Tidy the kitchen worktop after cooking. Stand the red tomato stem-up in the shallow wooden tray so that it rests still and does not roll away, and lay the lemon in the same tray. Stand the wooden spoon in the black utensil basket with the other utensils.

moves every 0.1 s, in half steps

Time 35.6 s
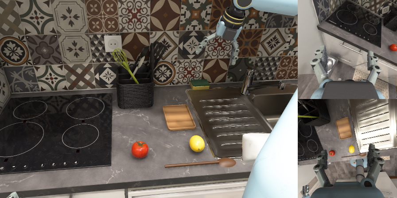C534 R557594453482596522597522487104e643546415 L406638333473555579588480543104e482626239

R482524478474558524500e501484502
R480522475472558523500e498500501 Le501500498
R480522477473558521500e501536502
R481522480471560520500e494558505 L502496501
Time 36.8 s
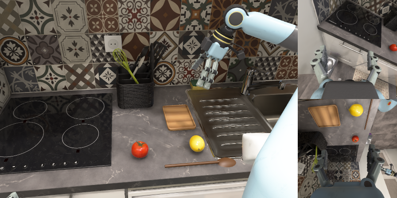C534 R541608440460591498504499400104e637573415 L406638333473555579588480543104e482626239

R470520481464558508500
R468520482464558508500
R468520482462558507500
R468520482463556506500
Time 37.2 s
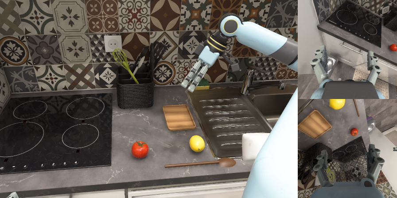C534 R534612436453588492466474410104e632584413 L406638333473555579588480543104e482626239

R470520483461556505500
R468520482461556503500
R468520482461558503500
R467520484461556503500
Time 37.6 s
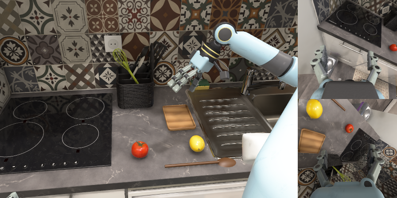C534 R527616432447584489436452440104e627594410 L406638333473555579588480543104e482626239

R467520484460556502500
R467520484460556502500
R467520484460556502500
R468520482460554501500
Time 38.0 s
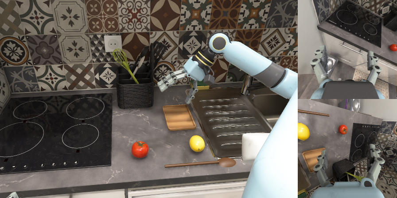C534 R520621429441580487422440484104e622602406 L406638333473555579588480543104e482626239

R467520484458554500500
R467520484458554500500
R467520486458556502500
R467520484458556502500
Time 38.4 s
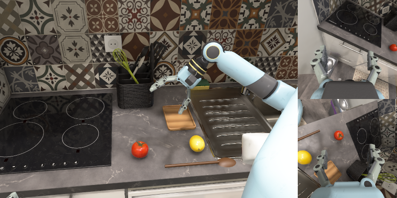C534 R512625426436576488425443532104e616610401 L406638333473555579588480543104e482626239

R469520484458554500500
R469520484458554500500
R469520486456554501500
R469520486456554501500
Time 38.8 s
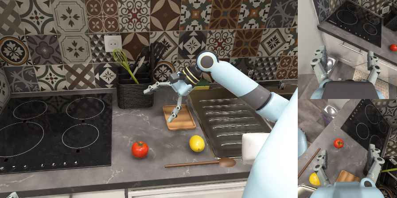C534 R506629423432573490445459573104e610617395 L406638333473555579588480543104e482626239

R469520484458552502500
R471518485460550502500
R475516486462546501500
R478512489468540501500
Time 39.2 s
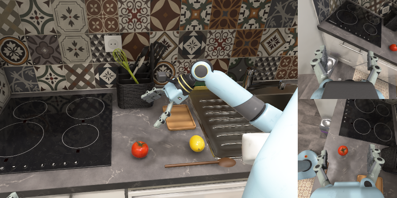C534 R500633421429570494474483595104e605622388 L406638333473555579588480543104e482626239

R481510492472534502500
R483508493476530503500
R487508494479526502500
R492506493485518502500
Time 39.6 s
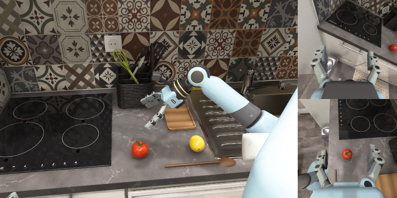C534 R496634419427568497494499600104e601625384 L406638333473555579588480543104e482626239

hold
hold
R504498501
hold
